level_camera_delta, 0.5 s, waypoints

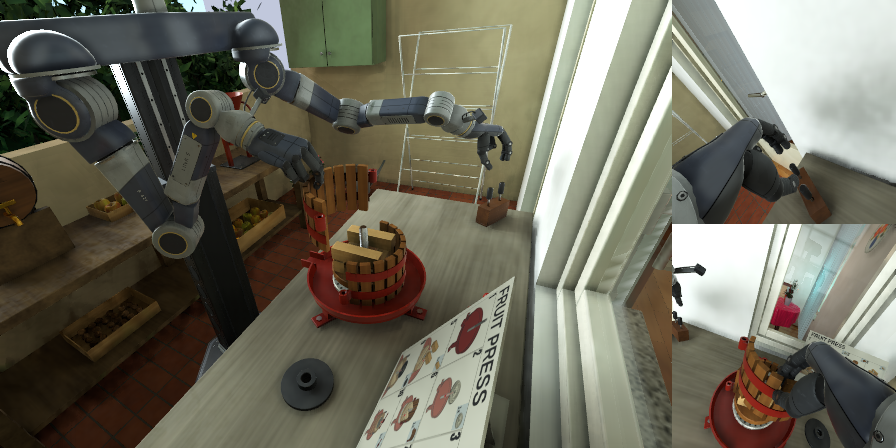R -67 261 593, 40 91 12, 79 -27 -55, 7, tips 15 33 124, 23 56 125, 8 54 126, -10 43 56, -22 41 51. L 428 356 852, 35 93 -12, -88 28 -39, 40, tips 15 -19 124, 24 -74 125, 7 -74 125, -10 -40 66, -21 -40 59. Base. Camera 563, -4 53 85, 100 8 0

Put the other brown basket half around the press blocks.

R508514514500492499493t502521492i498488495m498488493r500500500l501500501 L500499500500500500499t501500500i500500500m500500500r500500500l500500500 B500500500
